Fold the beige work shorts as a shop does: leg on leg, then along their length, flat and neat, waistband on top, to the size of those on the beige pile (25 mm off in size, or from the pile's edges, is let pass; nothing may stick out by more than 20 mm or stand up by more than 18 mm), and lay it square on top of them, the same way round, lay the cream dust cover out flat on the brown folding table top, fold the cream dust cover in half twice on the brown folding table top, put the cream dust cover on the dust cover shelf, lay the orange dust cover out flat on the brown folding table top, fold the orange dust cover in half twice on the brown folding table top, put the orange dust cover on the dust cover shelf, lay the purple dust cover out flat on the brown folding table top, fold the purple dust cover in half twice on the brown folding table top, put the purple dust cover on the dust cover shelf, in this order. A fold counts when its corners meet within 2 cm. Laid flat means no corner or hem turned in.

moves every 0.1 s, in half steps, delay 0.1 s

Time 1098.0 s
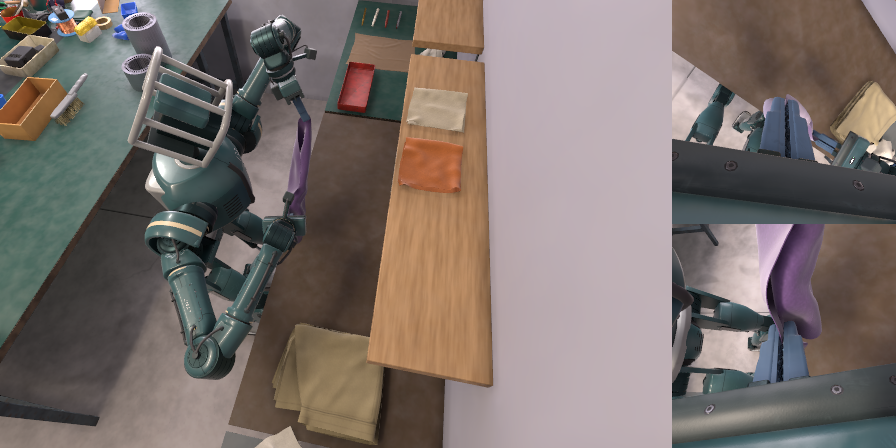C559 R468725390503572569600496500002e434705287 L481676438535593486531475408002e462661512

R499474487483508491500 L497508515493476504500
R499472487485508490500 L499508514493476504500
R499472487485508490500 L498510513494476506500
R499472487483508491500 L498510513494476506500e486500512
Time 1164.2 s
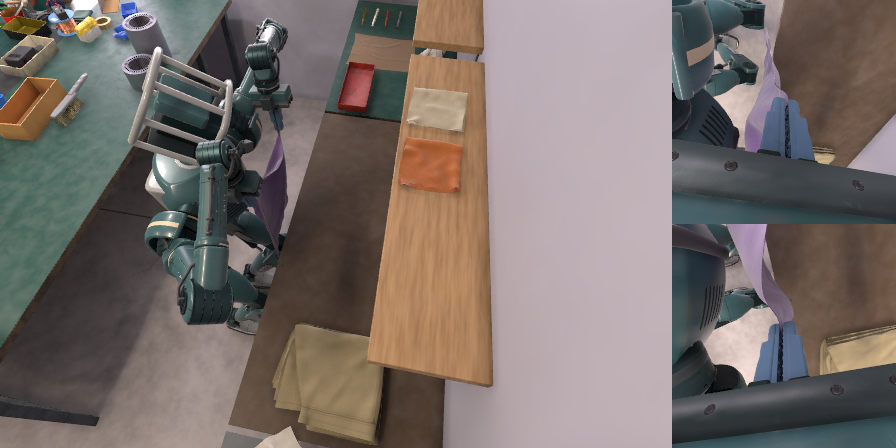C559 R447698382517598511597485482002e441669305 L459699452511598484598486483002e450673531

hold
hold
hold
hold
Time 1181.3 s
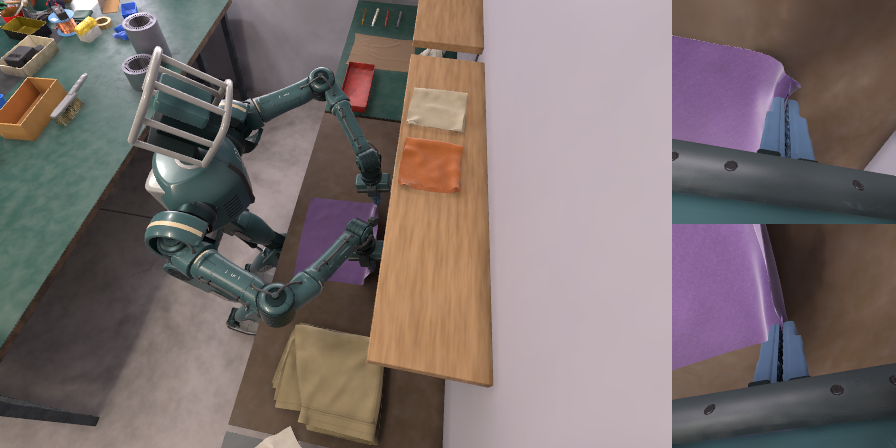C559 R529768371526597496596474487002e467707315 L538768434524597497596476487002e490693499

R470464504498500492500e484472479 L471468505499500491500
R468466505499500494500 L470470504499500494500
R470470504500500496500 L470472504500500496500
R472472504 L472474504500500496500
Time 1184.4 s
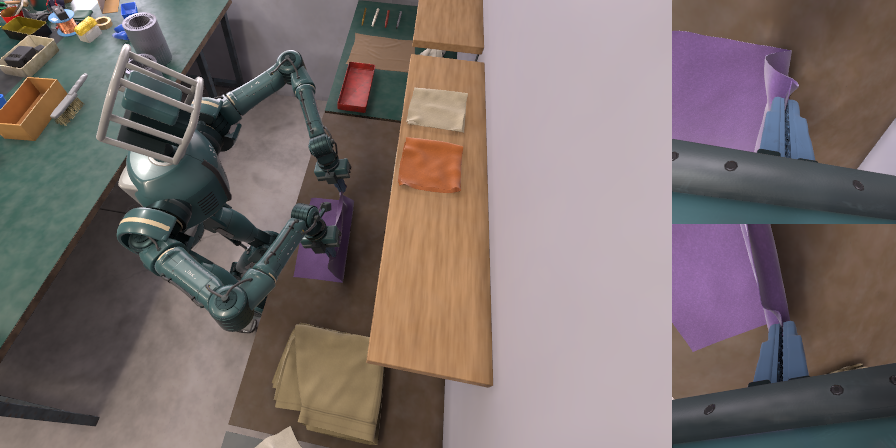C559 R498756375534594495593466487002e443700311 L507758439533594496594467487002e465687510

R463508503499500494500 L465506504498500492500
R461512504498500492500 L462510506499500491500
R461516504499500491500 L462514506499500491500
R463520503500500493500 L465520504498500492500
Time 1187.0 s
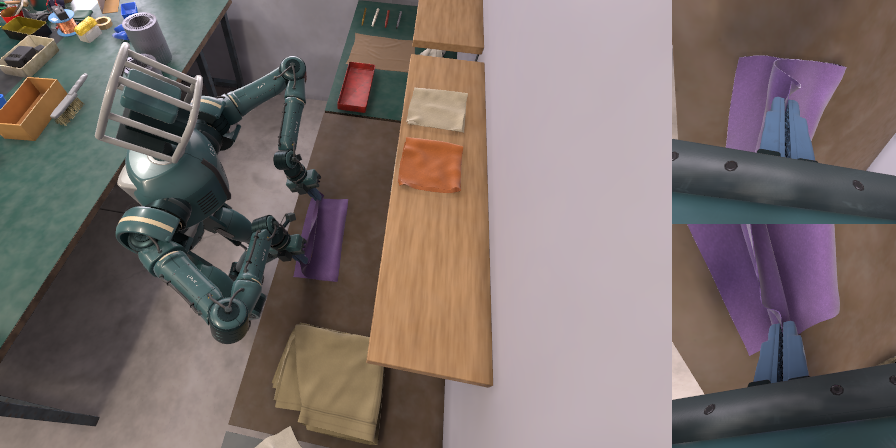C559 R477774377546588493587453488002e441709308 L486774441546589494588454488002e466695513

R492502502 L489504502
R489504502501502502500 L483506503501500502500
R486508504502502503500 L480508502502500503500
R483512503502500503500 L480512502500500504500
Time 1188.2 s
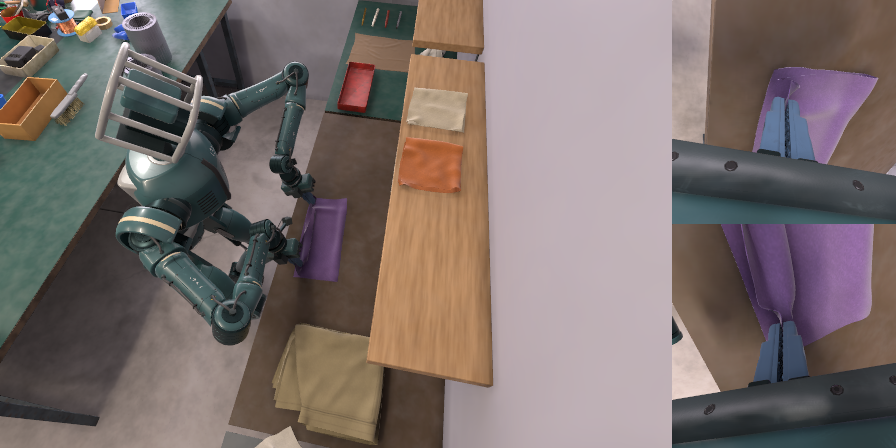C559 R472781378542590494589457487002e441714308 L480782442542590494590457488002e468699512

hold
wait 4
L501498502
hold
hold
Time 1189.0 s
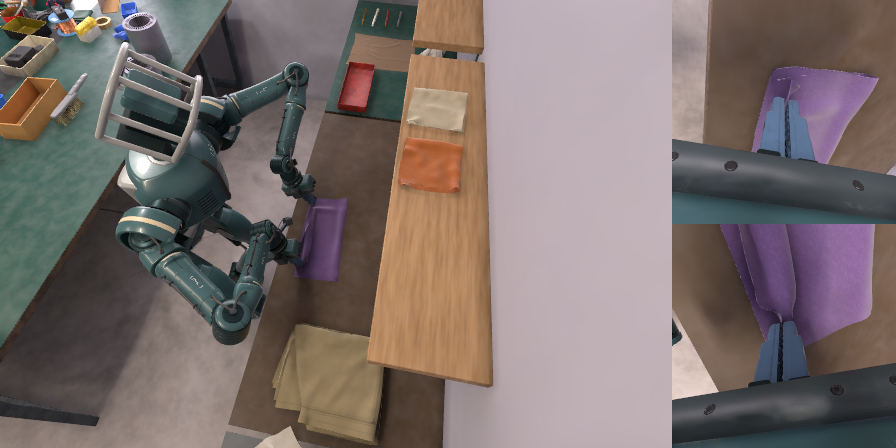C559 R472782378542590494589457487002e441714308 L481782442542590494590457488002e468699512

hold
R495502499500500504500 L496502500501500506500
R490502499501500509500 L489502502502500511500
R487502501502500515500 L483504503502500515500
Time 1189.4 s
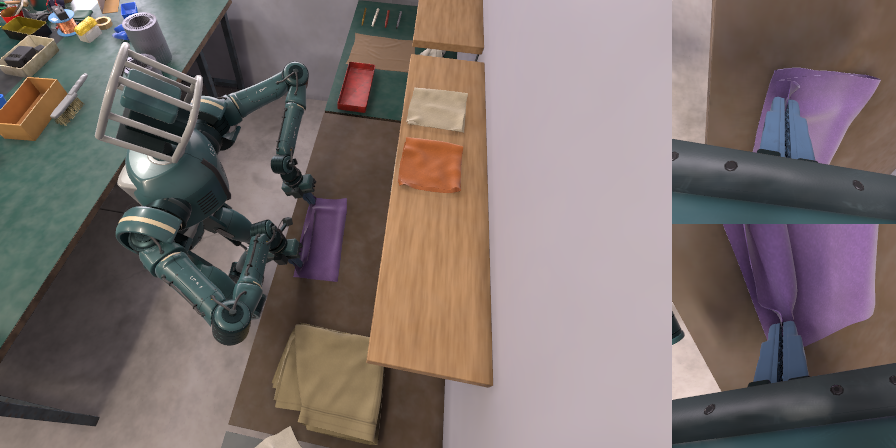C559 R471782378539592494591460487002e441714308 L480782442539592495591461487002e468699512

R482504501502500520500 L478506506504500519500
R482506501502500520500 L480504505504500519500
R487506501503500517500 L481504504503500517500
R489504502503500512500 L486504504501500513500e498494497
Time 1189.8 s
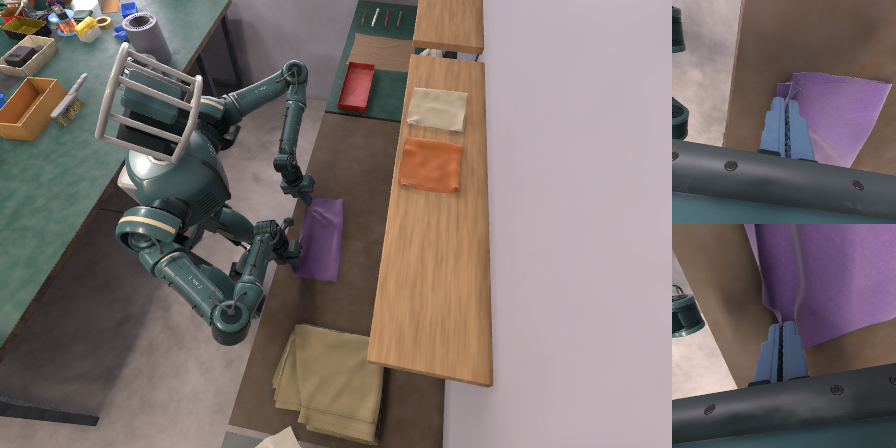C559 R467783378526596496595473486002e441714308 L475783443526597497596474487002e467698513

R492502502501500509500 L490502503501500509500
R496500500 L494500501501500506500
hold
hold
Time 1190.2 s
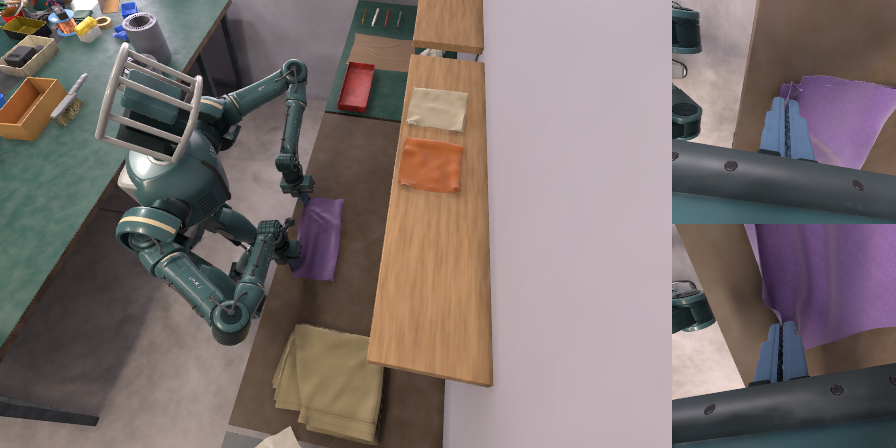C559 R466783378523597496596477486002e441714308 L474783443521598497597478487002e467697512

hold
hold
hold
L498502501
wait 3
R498502501500500504520 L498500501502500503520
R495502503503500510500 L497500502502500508500
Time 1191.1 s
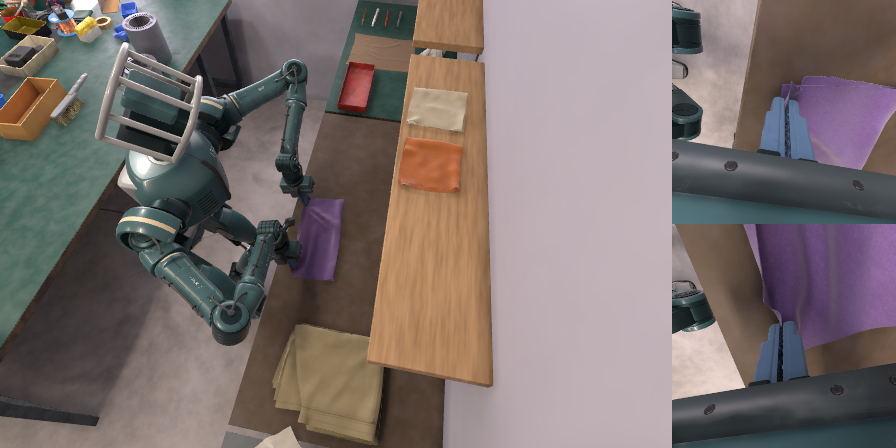C559 R466783378520598496597479486008e441714308 L473783443519598498597480487007e467697512

R492502502504500514500 L495500503501500513500
R490502503503498517500 L495500503500500516500
R493502504501500513500e506496506 L495500503501500513500
R497502502501500509500e505492504 L496500500502500508500
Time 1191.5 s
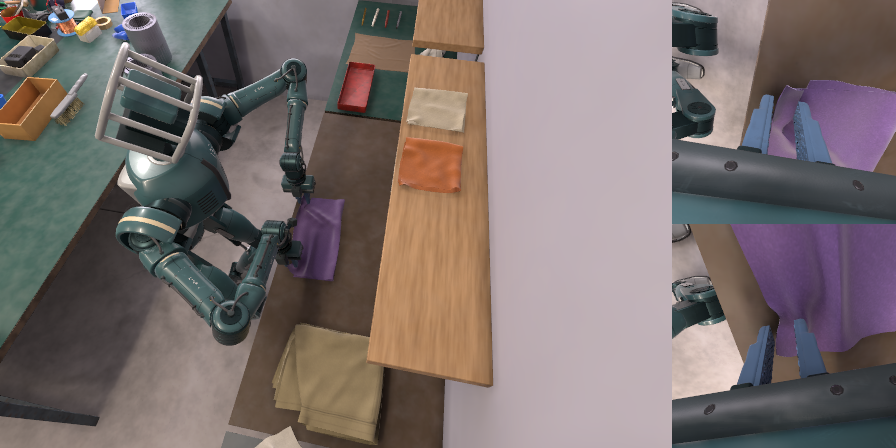C559 R464783379511599498598489486022e441713308 L472783444510599498599490487022e467697513

R497500499
R499500498501500502500 L500500500501500502500
R500500500
hold
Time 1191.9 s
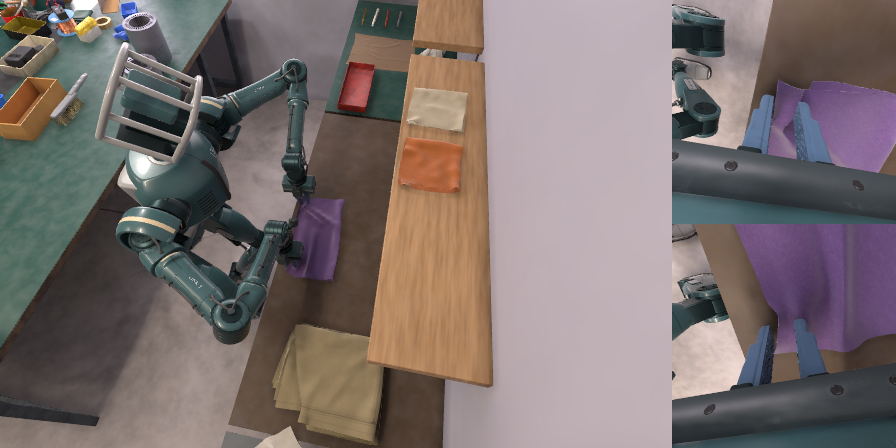C559 R464784379509600498599491486022e441713308 L472783444508600499599492487022e467697513

hold
hold
R494500501500500504500 L493504500500500504500
R487502501502500511500 L487506501502500511500
R479502503503500517500 L479504503503500517500
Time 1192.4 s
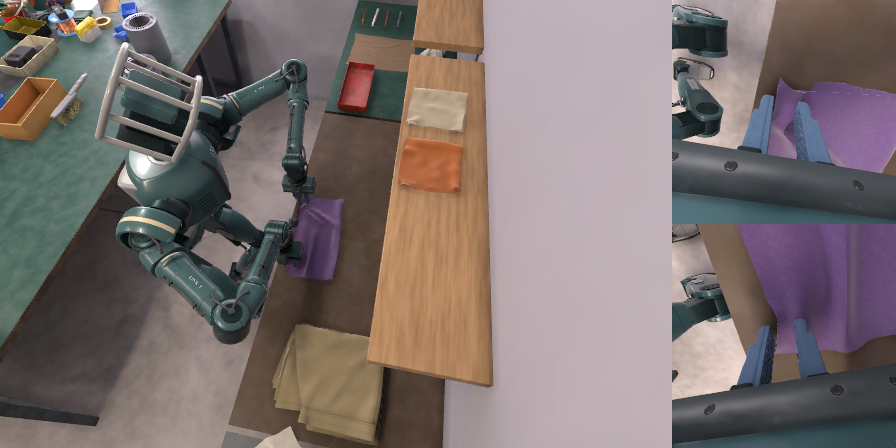C559 R463784379505600499599495486022e441713308 L471784444505600499599495487022e467697512

R474498503503500517500 L474498503501500518500
R480484502503500512500 L479486503501500513500
R488472500 L487474501
R502468499 L499466498
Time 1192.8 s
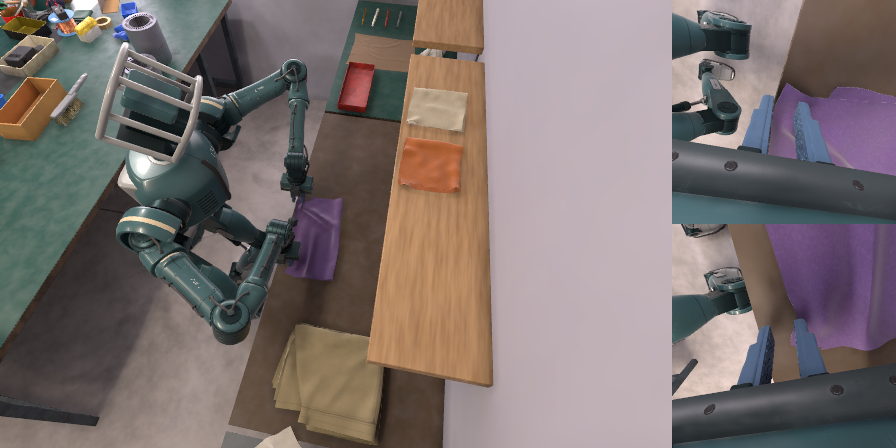C559 R459781379496600500599504486022e441712308 L466781444495600500599505486022e466697513

R511468498499500498500 L509466495
R520472498 L519470493501500497500
R527476498499500498500 L527476491500500496500e500482493
R531484498499500498500 L532484491e502486492
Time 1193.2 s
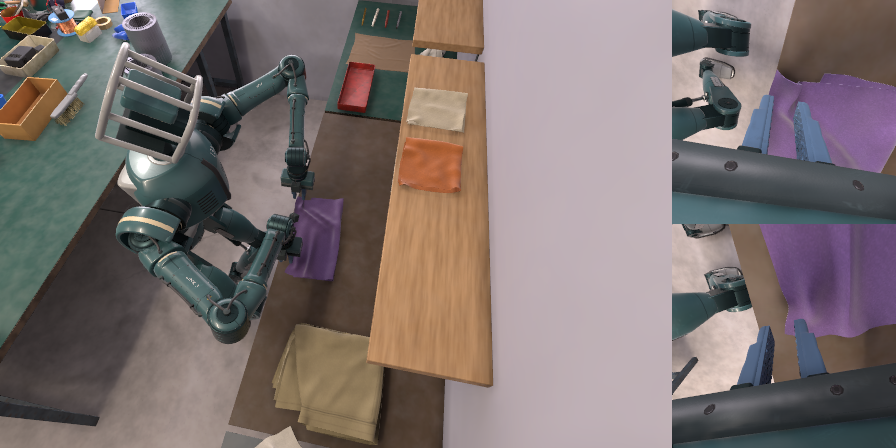C559 R463774379497600500599503486022e441709308 L470774443497600500599503486022e466693513

R532490500499500498500 L533492490499500498500
R535494501501500497500 L535494489
R537494500500500496500 L536496491501500497500
R535496501 L538498490
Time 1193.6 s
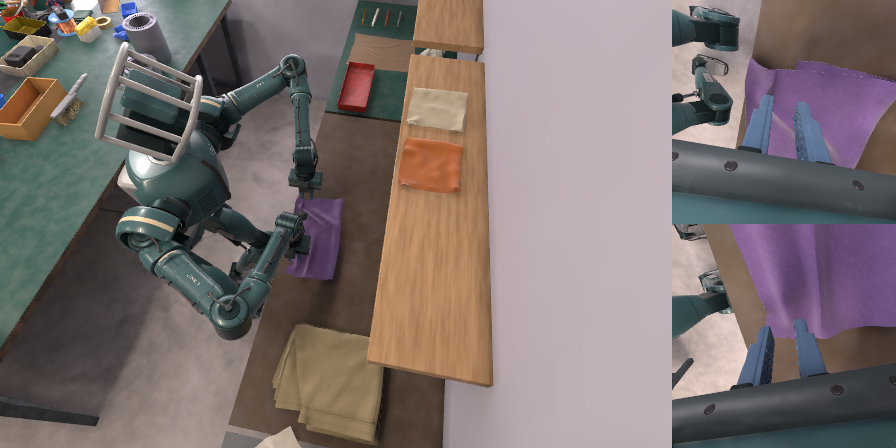C559 R470773379499600500599501486022e443708310 L478773441498600500599502486022e467692511

R535496501 L538498490
R532498500 L533498490499500498500
R528500500499500498500 L527498491
R519500501 L522498494
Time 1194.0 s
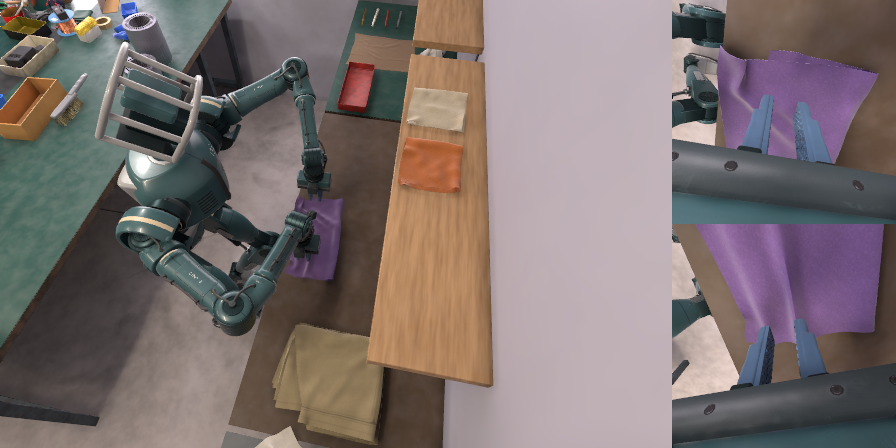C559 R477772379500600499599500486022e445708312 L485772439499600500599501487022e469693508

R513500499 L514500496
R507500500
L502500499
hold
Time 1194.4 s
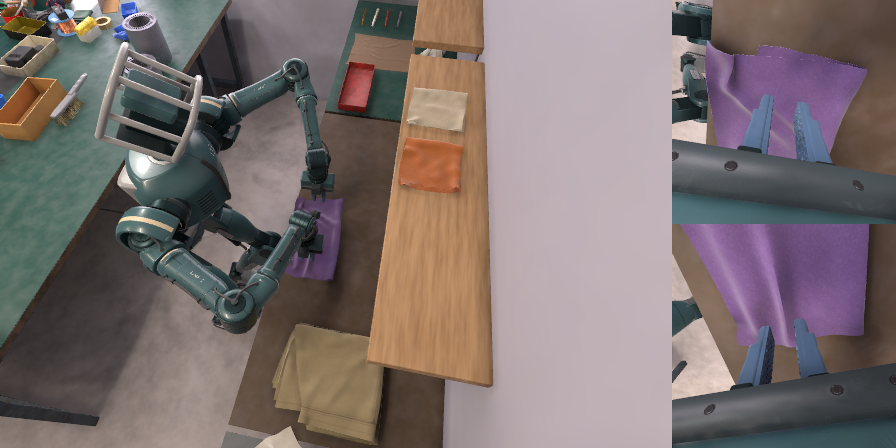C559 R479772380500600499599500486022e445708313 L487772438499600500599501486022e469693507

hold
R506504499500500500478 L503504498499500498478
R513508499 L507508496
R519514501 L511514496e505498488
R522520501502500499500 L513520495e507502484
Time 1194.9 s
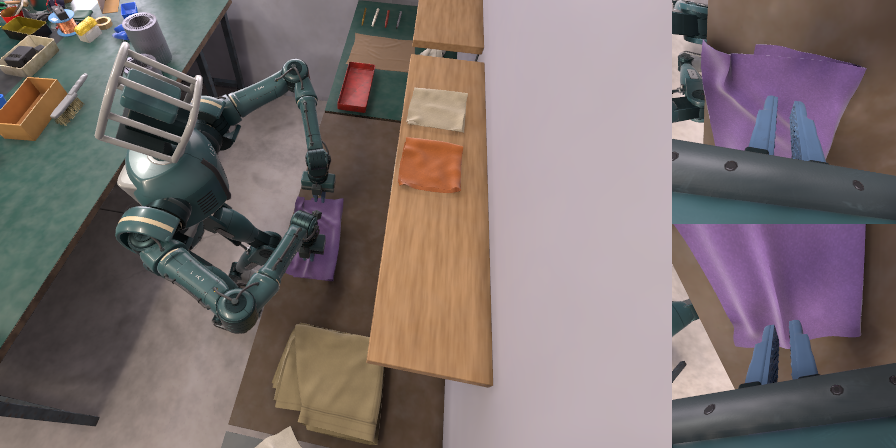C559 R481773379500600499599500486004e446709314 L488774438500600499599500486006e470693506

R522522501 L515520494e508510486
R523522500 L515522494
R522524501e511504515 L513524495
R518526503 L510526497
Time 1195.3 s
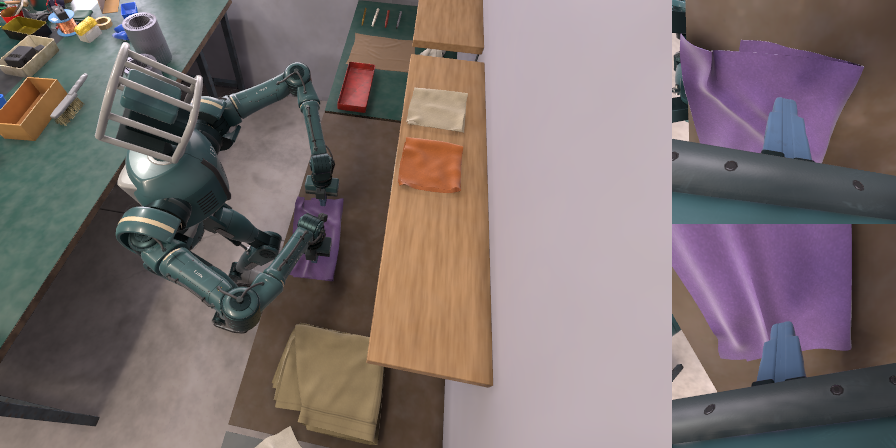C559 R486779380500600500599500486000e447712316 L491779436500600499599500486000e471696504

R514524501 L508524498502500499500
R510522501 L508520498
R505518501 L504518500
R503514501 L501514502
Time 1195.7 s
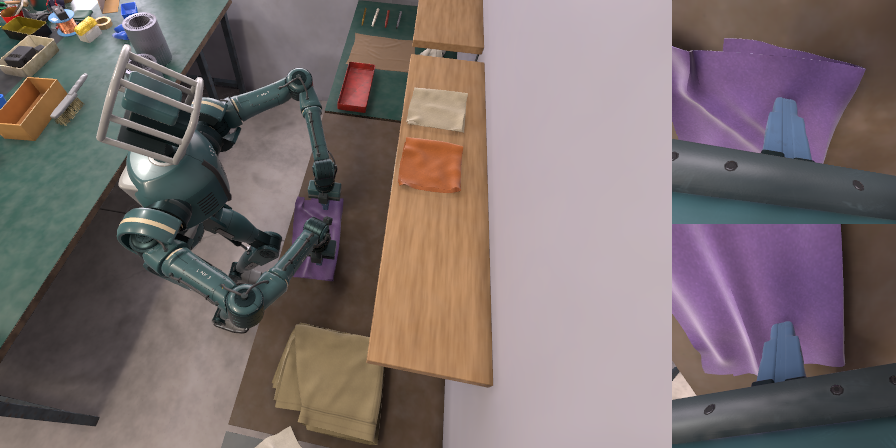C559 R488783380500600500599500486000e449714318 L493783436500600500599500486000e472699502

L500508500e502496496
hold
hold
hold
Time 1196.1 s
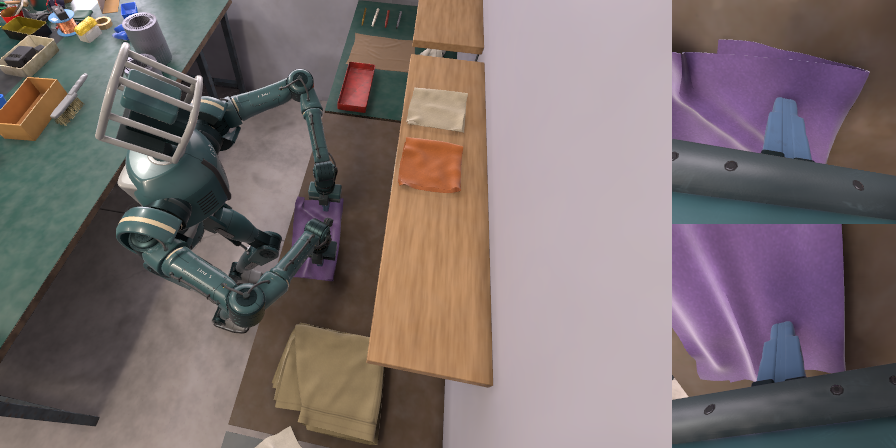C559 R489785380500600500599499486000e449714318 L493785436500600500599500486000e473699502

hold
hold
L502498499
hold
hold
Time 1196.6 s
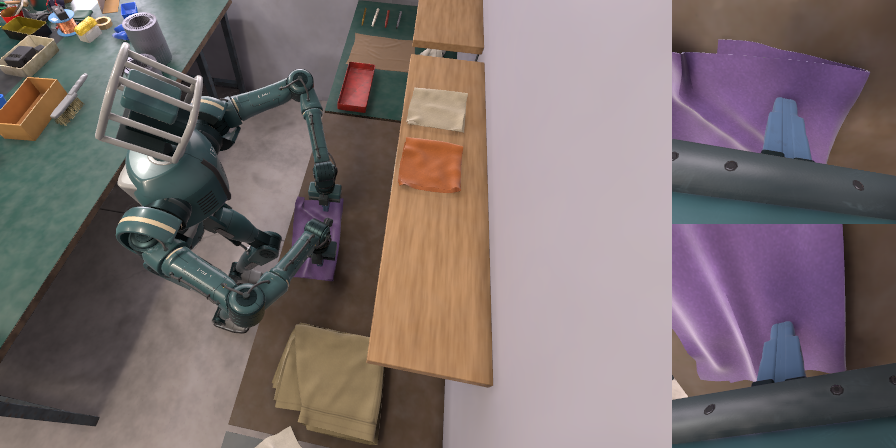C559 R489785380500600500599499486000e449714318 L493785436500600500599500486000e473699502

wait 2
R500502500
L500502500
R500504500
L500502500
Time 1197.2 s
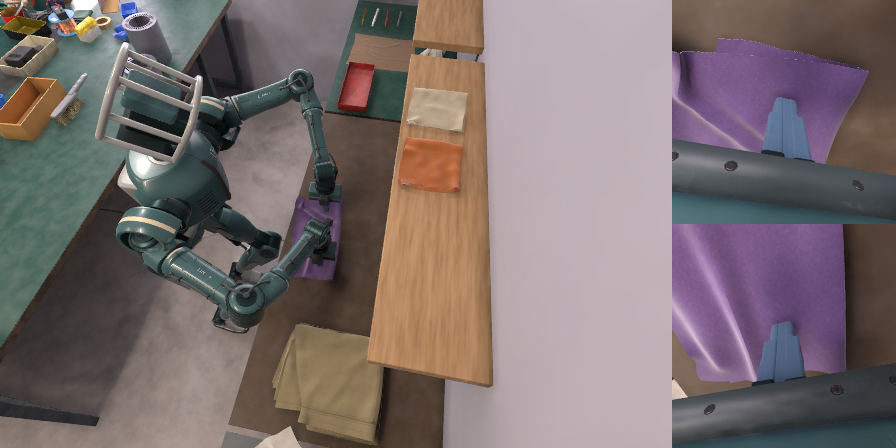C559 R489785380501600500599499486000e449714318 L493785436500600500599500486000e473699502

hold
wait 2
R503500501 L504500500
R506502499 L509502499
R506502499 L509502499
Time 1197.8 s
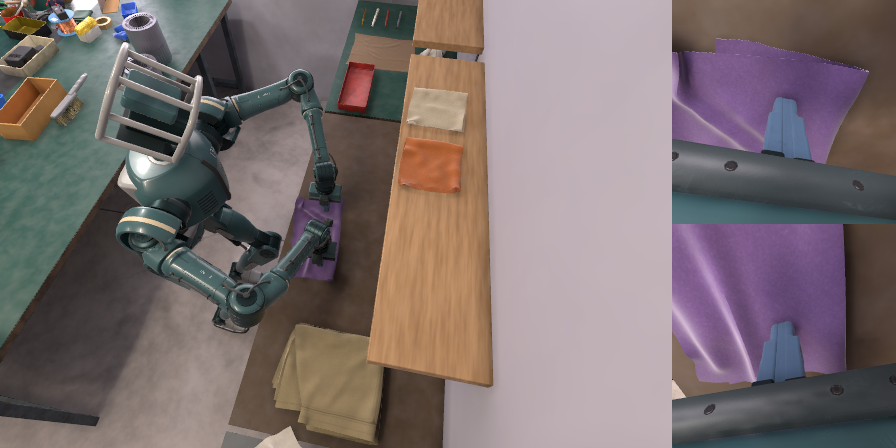C559 R489785380501600500599499486000e449714319 L494785436500600500599500487000e473699501

R506502499 L509502499
R509502499 L510502501
R509502499 L510502501
R506504499 L512502500
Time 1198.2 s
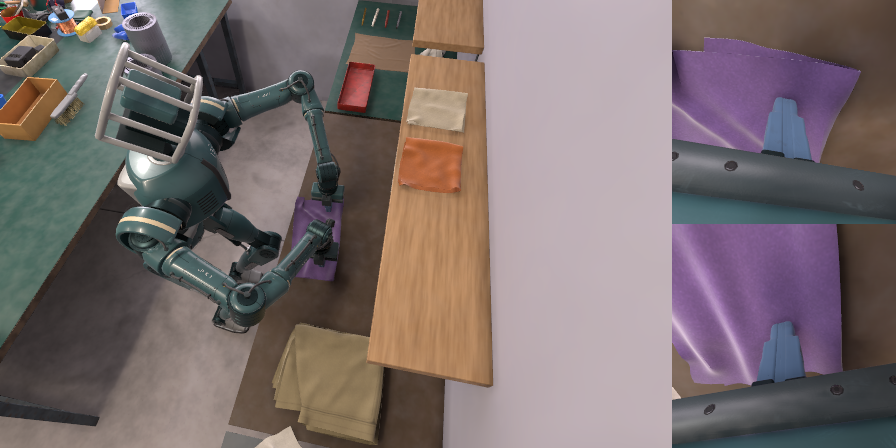C559 R491785380500600500599499486000e449714319 L496786436500600500599500486000e473700501

R506504499 L512504500
R508502498 L512504500
R508502498 L510502501
R509502499 L510502501
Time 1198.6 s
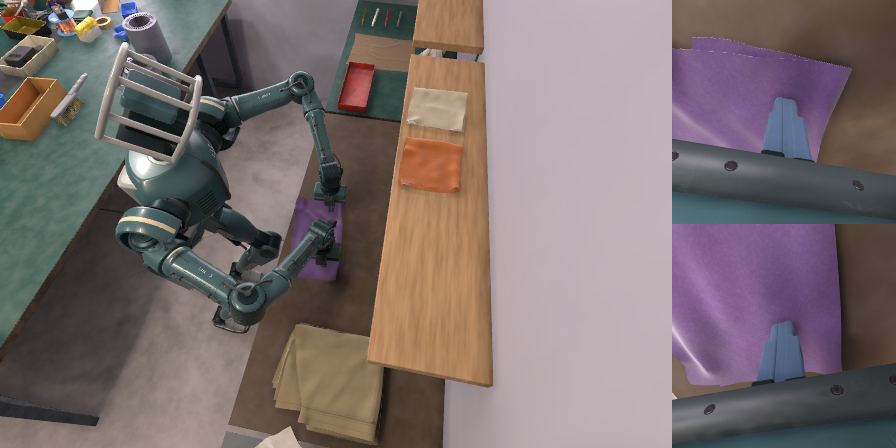C559 R492785380500600500599500486000e449715320 L498786436500600500599500486000e474700500

R509502499 L512502500
R508502498 L512502500
R508502498 L512502500
R506502499 L512502500
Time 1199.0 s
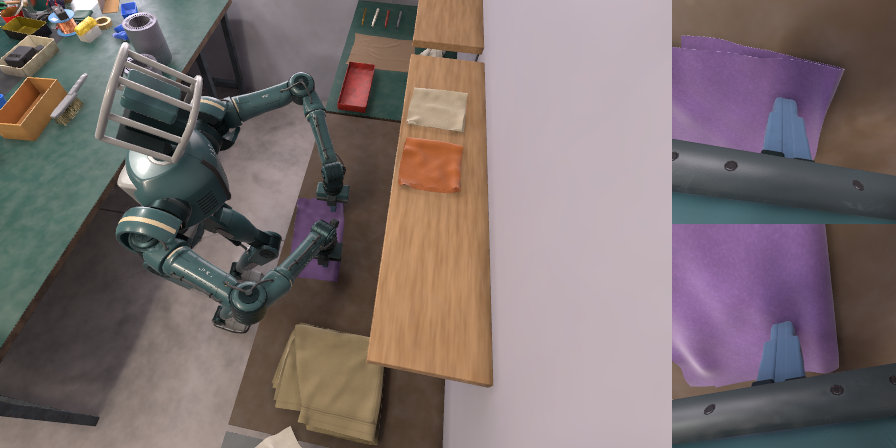C559 R494785380500600500599500486000e450715320 L500786436500600500599500486000e474701500

R507502500 L512502500
R509502499 L510502501
R508502498 L510502501
R508502498 L512502500
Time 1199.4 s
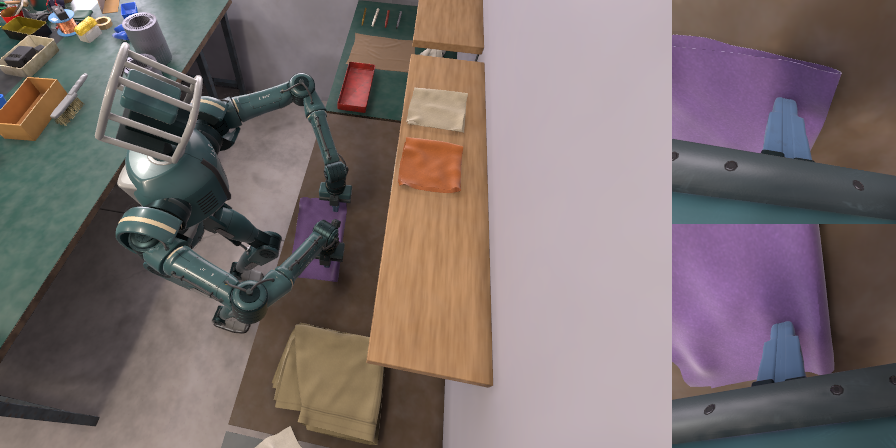C559 R495785379500600500599500486000e450715321 L502786436500600500599500486000e474701499

R509502499 L512502500
hold
hold
L502502499
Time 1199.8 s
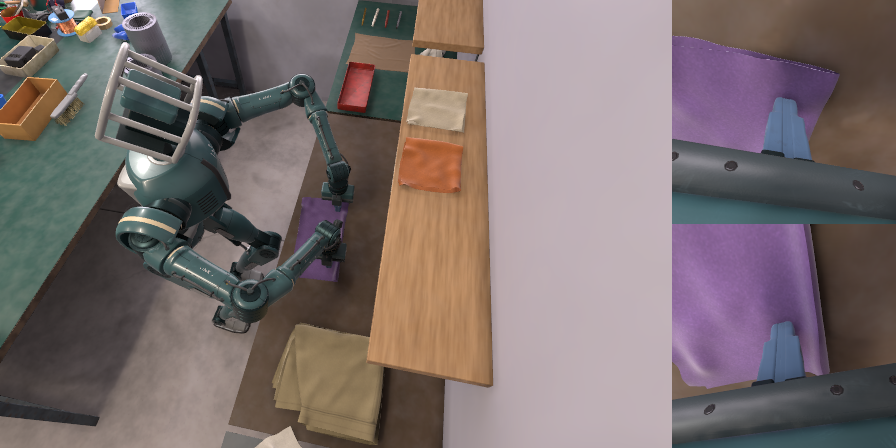C559 R496785379500600500599500486000e450715322 L504786436500600500599500486000e474701499

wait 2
R504502500 L504502500
R506502499 L509502499
R508502498 L511500498
R508500498 L511502498
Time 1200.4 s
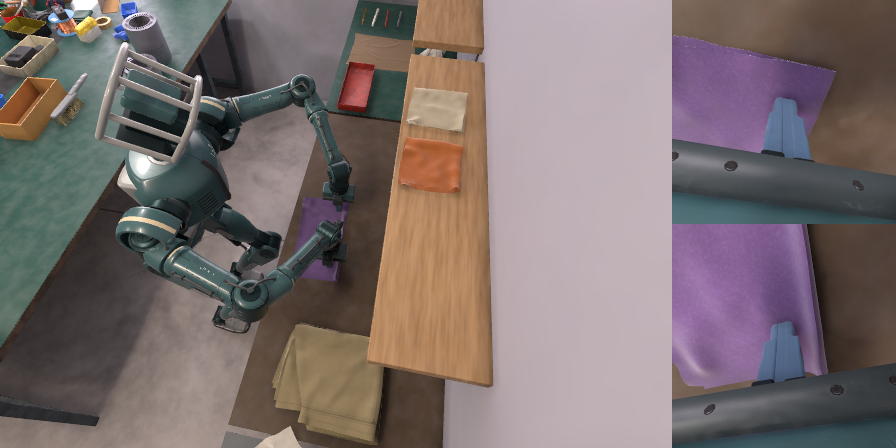C559 R497785379500600500599500486000e451715322 L505785436500600500599500487000e474702498

R509502499 L511502498
R509502499 L512500500
R508500498 L512502500
R508502498 L511502498
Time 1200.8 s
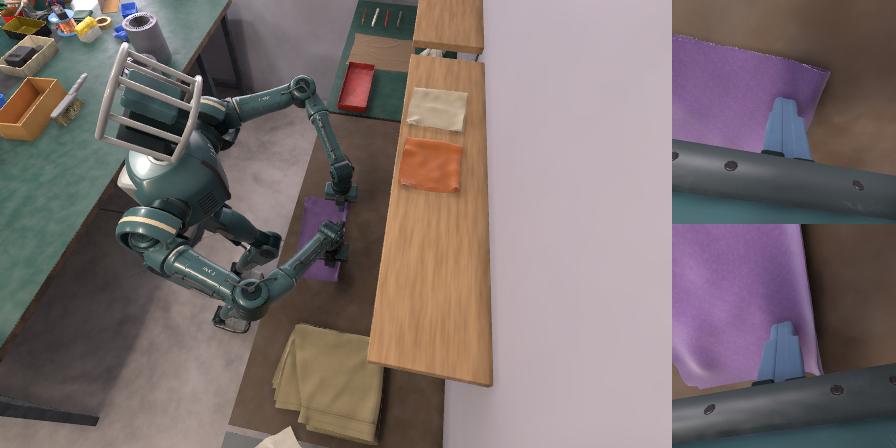C559 R499785379500600500599500486000e451715323 L508785436500600500599500486000e475702498

R508502498 L511502498
R508502498 L512502500
R509502499 L510502501
R507502500 L509502499
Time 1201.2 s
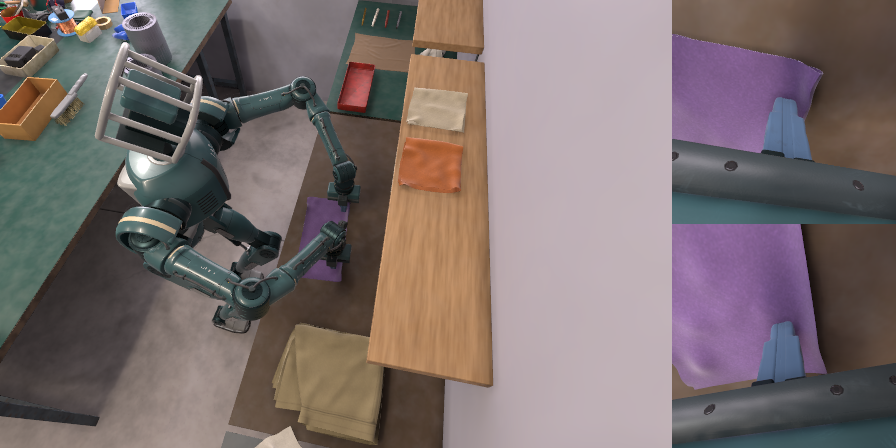C559 R501785378500600500599500486000e451715323 L510785436500600500599500486000e475702497

R504502500
hold
L500502500
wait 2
R500490500 L500490500
R497476499 L498478501498502501500
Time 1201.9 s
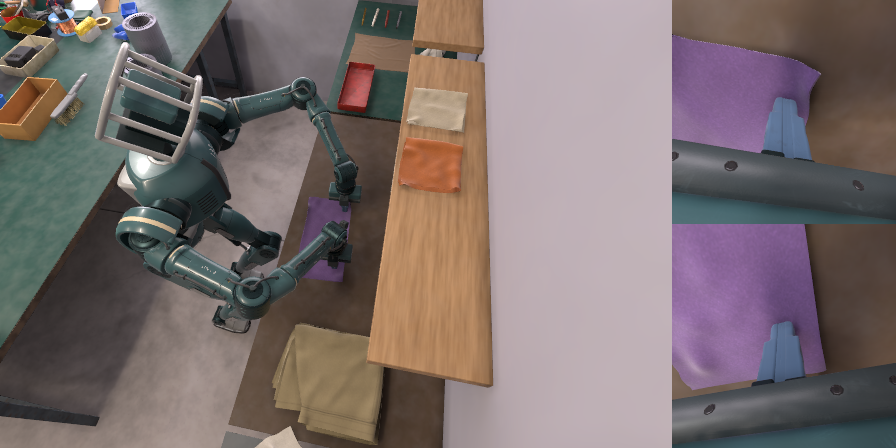C559 R501785378500600500599500486000e451715324 L510785436500600500599500486000e475702497

R494468501500504500500 L497468499498508501500
R487468505500510500500 L497466502500516500500
R477470509502514499500 L494470506500524500500
R468474512502514499500 L492476507500530500500
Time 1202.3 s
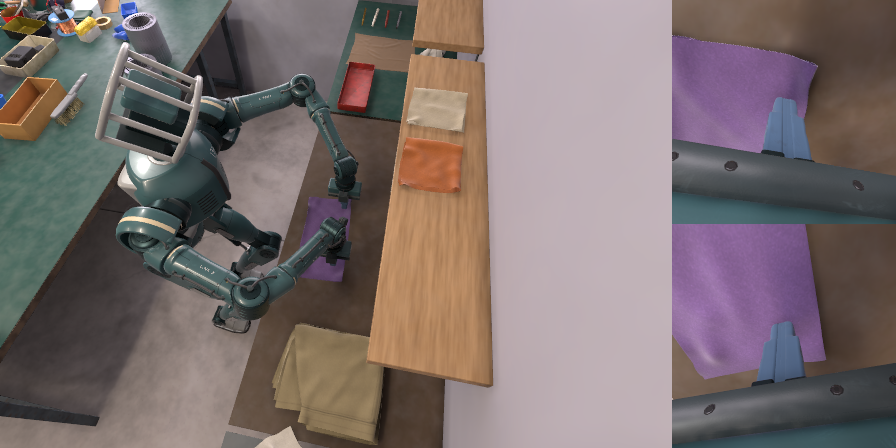C559 R499779379501600500598499481000e450712321 L510779436500600500598500478000e474700499

R458478515502514499500 L491476508500532500500
R454478517503514501500 L491478508500530500500e494486510
R459480517503512501500 L491480508500524500500e495484507
R464482514503510501500 L492484507501520502500
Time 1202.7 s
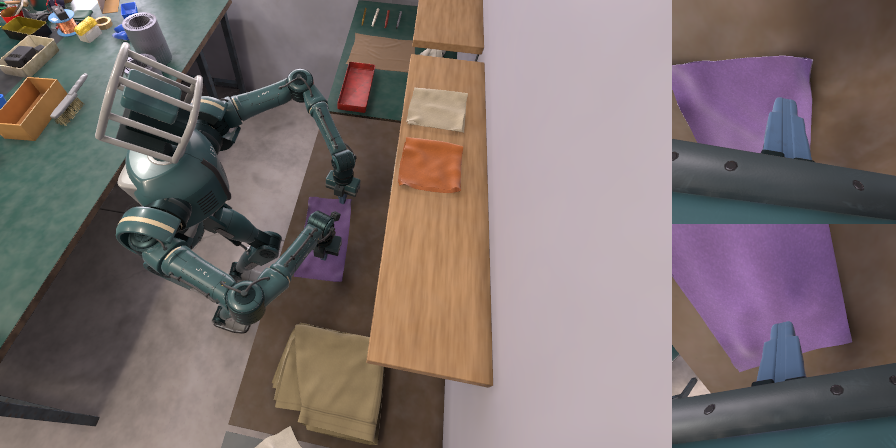C559 R490774382501600502596499471000e449710318 L508774438500600500590500456000e472697502

R471488510502508499500 L494488506501514502500
R481492507 L496492505500510500500
R490496503501502502500
L500498500
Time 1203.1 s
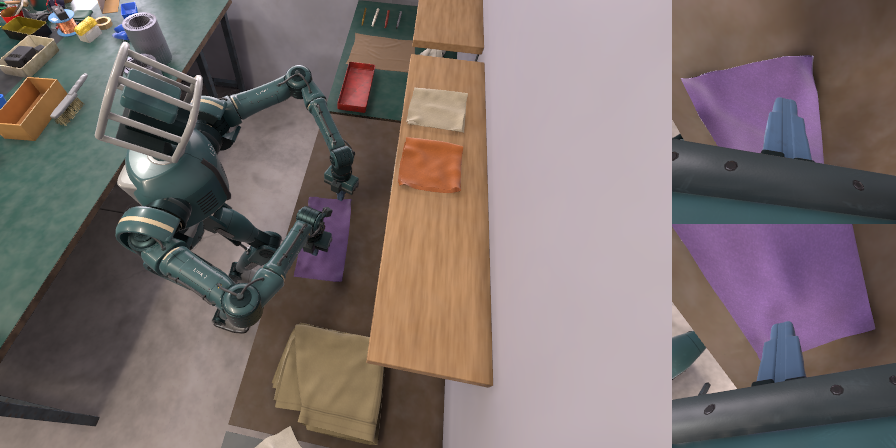C559 R484771384502600503594499466000e448709317 L506771439500600500585500448000e472696503

hold
R500500500
R500500500500500500540 L500500500500500500540
R499500503500508500540e501494502 L501500502500506500540
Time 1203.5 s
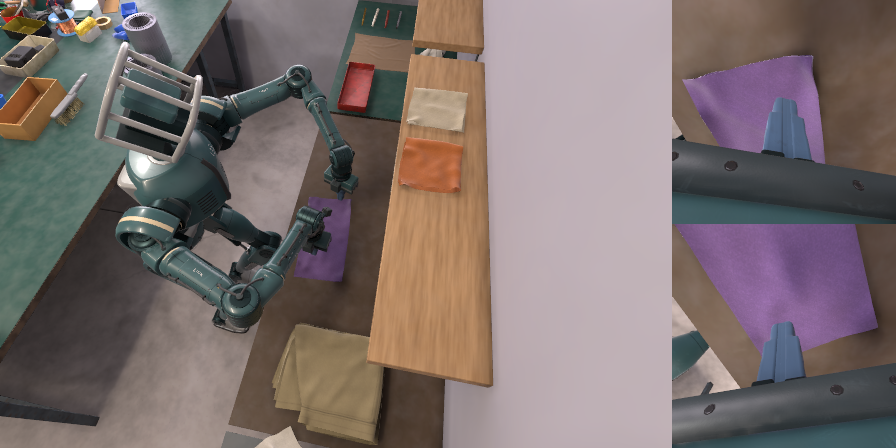C559 R484771384501600503594500466000e448709317 L506771439500600500585500448000e472696503

R497498506501516497540e501492502 L503500501500512500538
R493496508501524497540 L504500502500518500500
R492496509502530499534 L504500502500524500500
R493496511502534499500 L504500502498526501500
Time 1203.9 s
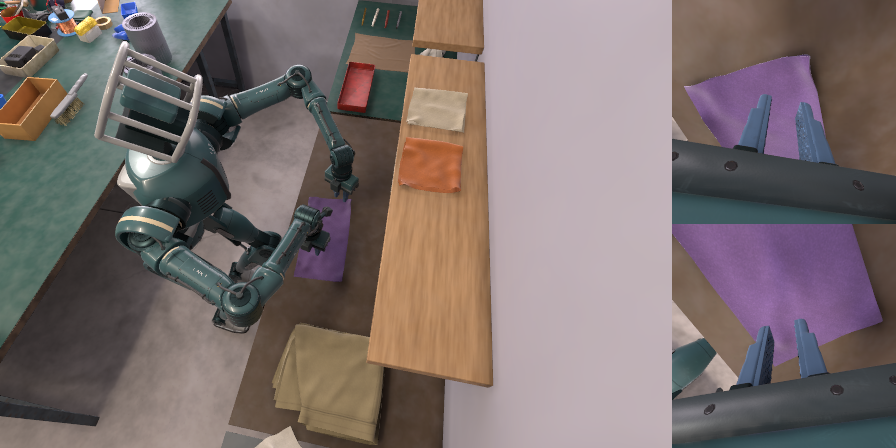C559 R483771386503600503588499453032e448708317 L507771440500600500579500439035e472696503

R493496511503534498500 L504500502498526501500
R491496512503534498500 L505500504500526500500
R490496510501534497500 L505498504500526500500
R493498511501534497500e504490507 L505498504500526500500
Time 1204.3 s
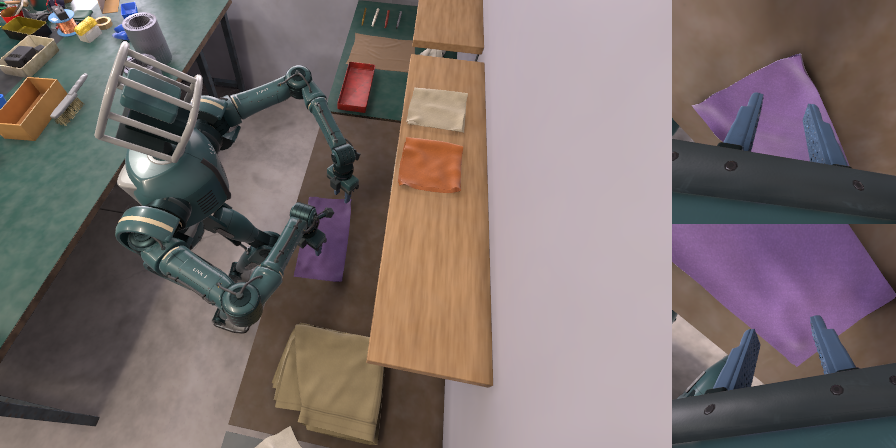C559 R481770388505600504573499432052e448708317 L508771440499600499565500424042e472697504

R493498511502534499500 L504500502500526500500
R492496509503534498500 L505500501501526502500
R492496509503534498500 L505500501499526503500e501498497
R492498509502532499500 L504500502498524501500
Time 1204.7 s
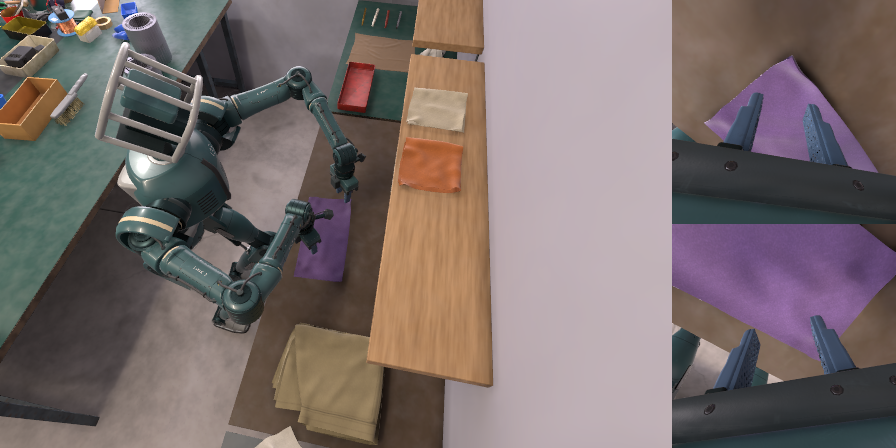C559 R480769390508600504553499415052e448707318 L509771441498600500549501413042e472698504

R493498508502526499500 L504498502499520498500
R495496507502520499500 L504500502500514500500
R496498505500514500500 L503500501500510500500
L500500500500506500500
